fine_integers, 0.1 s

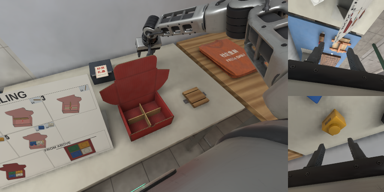R 644 -303 128, 49 -11 -87, 22 98 0, 60. L 485 328 358, -1 34 -94, -100 -4 0, 60. Base. Head -26 52. Camera 107 -33 529, 55 -27 -79, -44 -90 0
64361,-30338,12786,2888,26033,-748,6018,48519,32786,35755,-20773,19944,3645,5966,0,0,0,-4538,9064

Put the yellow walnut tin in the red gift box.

64632,-30465,12086,3001,26022,-778,6018,48529,32793,35743,-20777,19946,3647,5966,1,2,3,-4536,9063
